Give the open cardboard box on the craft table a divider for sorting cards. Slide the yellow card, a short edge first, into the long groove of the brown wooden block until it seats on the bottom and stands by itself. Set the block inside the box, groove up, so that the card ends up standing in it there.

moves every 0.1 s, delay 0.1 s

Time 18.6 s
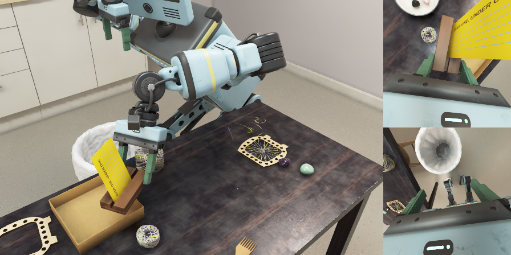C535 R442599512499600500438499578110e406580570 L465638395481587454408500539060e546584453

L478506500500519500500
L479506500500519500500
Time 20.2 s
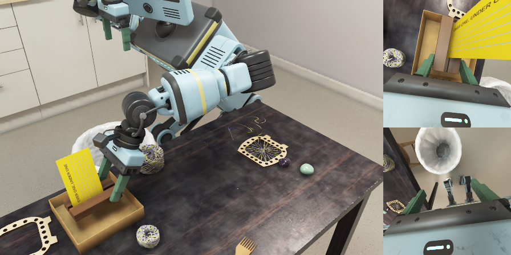C535 R442599512499600500438499578110e406580570 L450649395461586468436500577060e540592447

L499520500
L500518500500500500500
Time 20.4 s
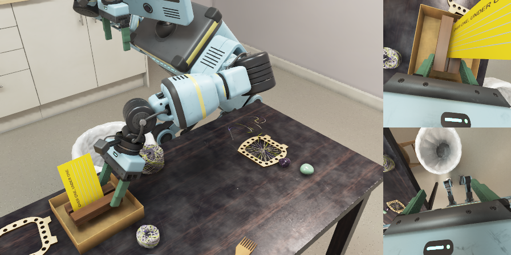C535 R442599512499600500438499578110e406580570 L450652395461586467436500577060e540593447

L500512500
L500509500
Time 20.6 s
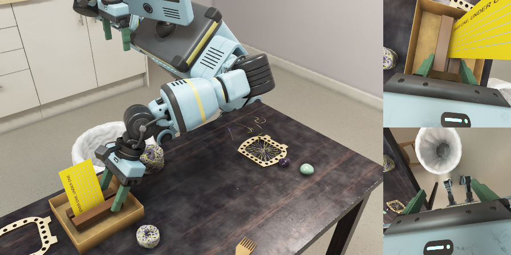C535 R442599512499600500438499578110e406580570 L450657395461586467436500577060e539594446

L500505500
L500503500
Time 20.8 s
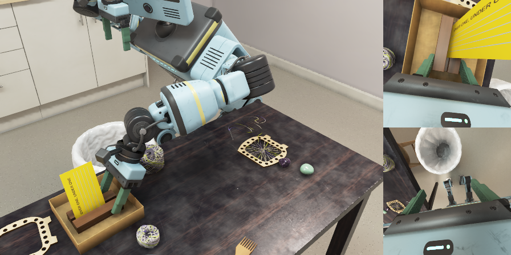C535 R442599512499600500438499578110e406580570 L449659395461586467436500577060e539595446

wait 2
L500500500500500500500
hold
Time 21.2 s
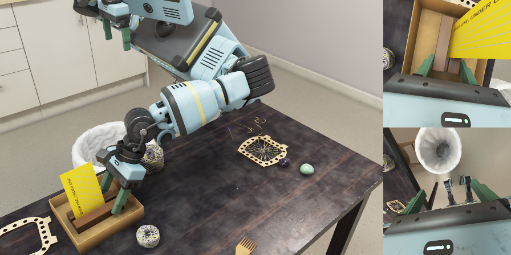C535 R442599512499600500438499578110e406580570 L449659395461586468436500577060e539595446

hold
hold
L500500500500500500520
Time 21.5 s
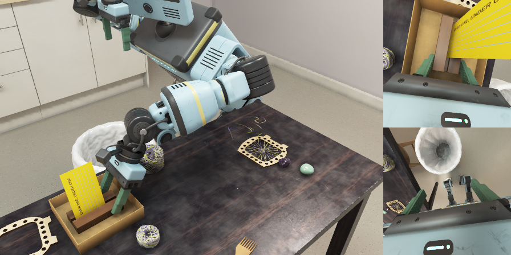C535 R442599512499600500438499578110e406580570 L449659395461586468436500577060e539595446

hold
hold
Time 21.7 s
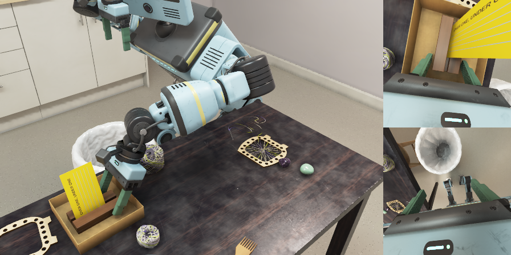C535 R442599512499600500438499578110e406580570 L450659395461586468436500577077e539595446

hold
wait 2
L501498501
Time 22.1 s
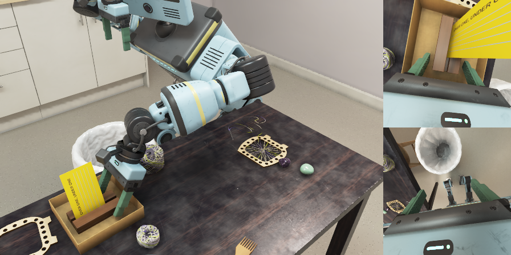C535 R442599512499600500438499578110e406580570 L449659395461586468436500577080e539595446

L502495502
L505489503
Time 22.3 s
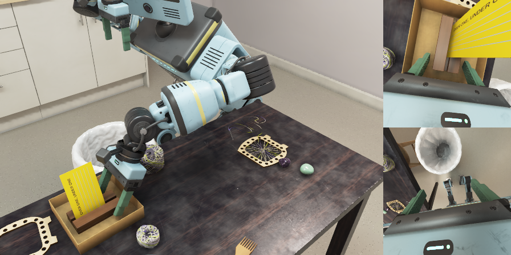C535 R442599512499600500438499578110e406580570 L450658395461586468436500577080e540595446

L506482505
L507476507
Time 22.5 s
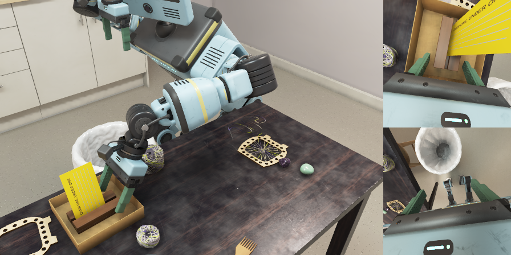C535 R442599512499600500438499578110e406580570 L451655396461586468436500577080e541595446

L508473507
L510469507
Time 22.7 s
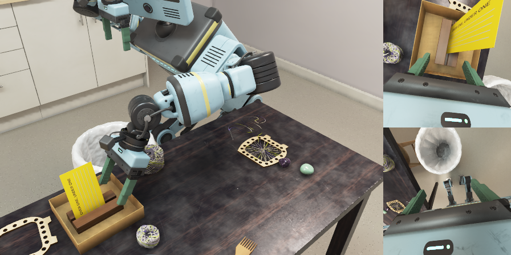C535 R442599512499600500438499578110e406580570 L452650398461586467436500577080e543593447

L510466508
L511462509
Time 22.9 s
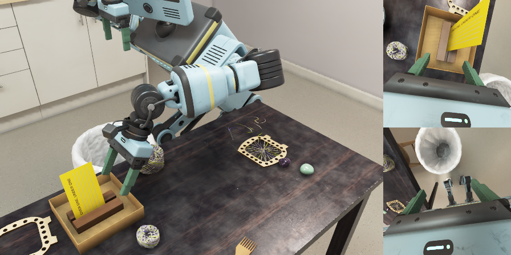C535 R442599512499600500438499578110e406580570 L455643399461586468436500577080e546592448

L511460509
L510462508
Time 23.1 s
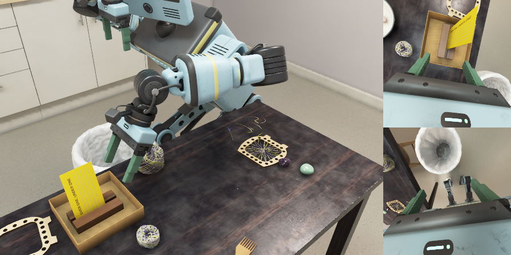C535 R442599512499600500438499578110e406580570 L457634401460586468436500577080e549590450

L509467507
L506476505
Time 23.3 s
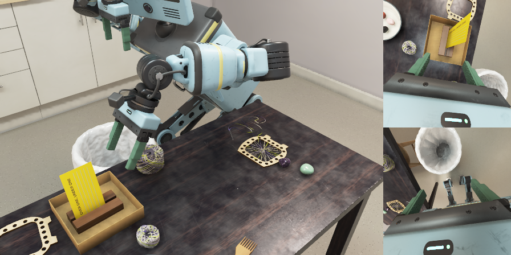C535 R442599512499600500438499578110e406580570 L458628403460586468436500577080e551587452

L504485504
hold
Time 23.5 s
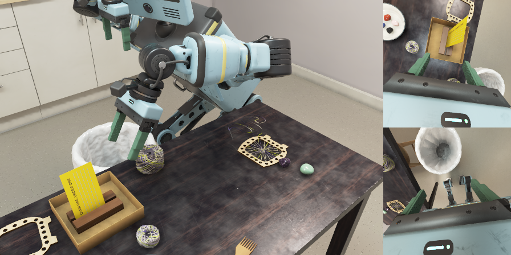C535 R442599512499600500438499578110e406580570 L460622404460586468436500577080e552586453

L500498500
hold
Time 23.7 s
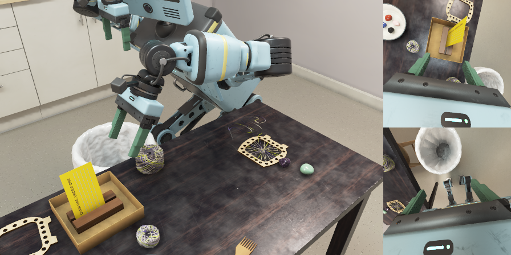C535 R442599512499600500438499578110e406580570 L460621404461586468436500577080e552585453

L500500500
hold
L500500500499500500500
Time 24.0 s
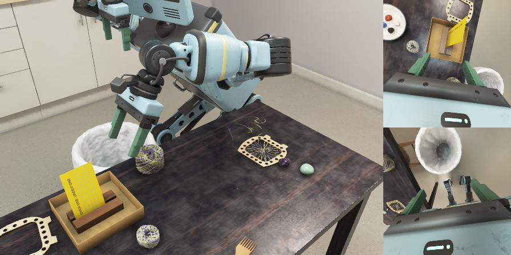C535 R442599512499600500438499578110e406580570 L460621404461586468436500577080e552585453

hold
L500500500
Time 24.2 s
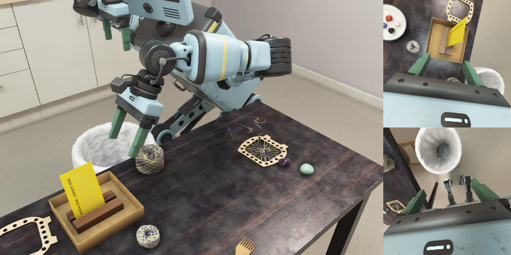C535 R442599512499600500438499578110e406580570 L460621404461586467436501577080e552585453

hold
hold
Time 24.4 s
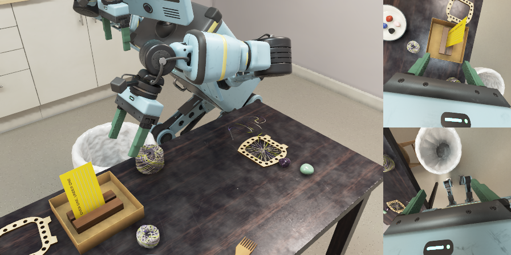C535 R442599512499600500438499578110e406580570 L460621404461586467436501577080e552585453

hold
hold
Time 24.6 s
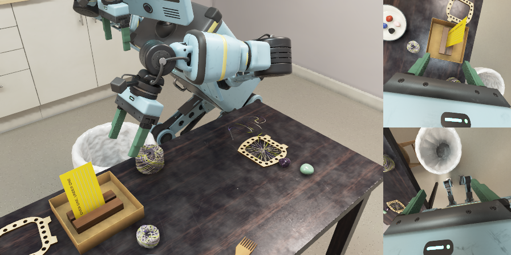C535 R442599512499600500438499578110e406580570 L460621404461586467436501577080e552585453

hold
hold
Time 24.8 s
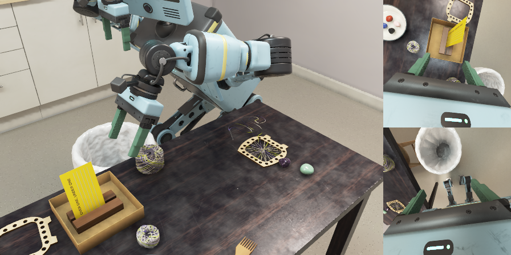C535 R442599512499600500438499578110e406580570 L460621404461586467436501577080e552585453

hold
hold
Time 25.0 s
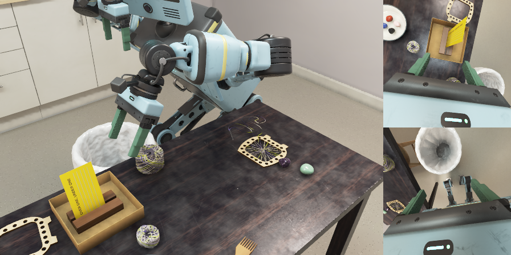C535 R442599512499600500438499578110e406580570 L460621404461586467436501577080e552585453

done
